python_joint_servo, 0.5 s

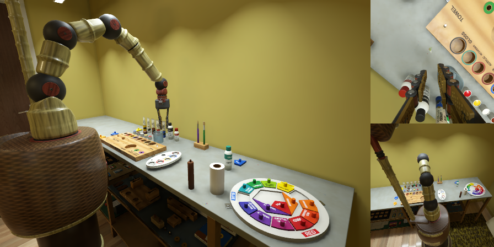R joints -14 22 40 77 1 42 -44, 611 172 135, 0 -1 -100, -85 53 0, 24. Torso joints 337. Base. Camera 65 -895 446, 54 80 -25, 82 -57 -3
arm.servo_j([-0.252, 0.387, 0.690, 1.343, 0.015, 0.725, -0.770])
arm.gripper.move(0.024)
torso.move(0.337)
base.move(0.000, 0.000, 0.000)

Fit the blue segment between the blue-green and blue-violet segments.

arm.servo_j([-0.263, 0.382, 0.692, 1.348, 0.009, 0.721, -0.756])
base.move(-0.002, 0.017, 0.001)
